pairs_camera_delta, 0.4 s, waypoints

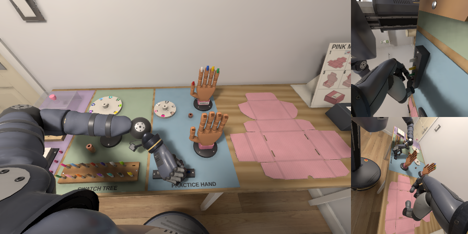R 514 55 313, 0 64 77, -92 -31 26, 14, tips 17 26 106, 17 67 108, 7 44 74, -10 40 66, -21 39 59. L 31 197 522, 79 37 49, -4 -76 64, 0, tips 17 -36 106, 19 -52 108, 6 -43 73, -10 -40 66, -21 -39 59. Base. Head 19 50. Camera 551, 0 -64 -77

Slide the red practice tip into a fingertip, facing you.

R: thumb thumb_x=+0 thumb_y=+0 thumb_z=+0 index index_x=+0 index_y=+0 index_z=+0 middle middle_x=+0 middle_y=+0 middle_z=-1 little little_x=+0 little_y=+0 little_z=+0 | L: position x=+0 y=-2 z=-2 grip=+1 thumb thumb_x=+0 thumb_y=-1 thumb_z=-1 index index_x=+0 index_y=+2 index_z=-1 middle middle_x=+0 middle_y=+0 middle_z=-2 ring ring_x=+0 ring_y=+0 ring_z=-1 little little_x=+0 little_y=+0 little_z=-2 | base forward=+0 left=+0 turn_left=+0.0 | head pan=-0.1 tilt=+0.0
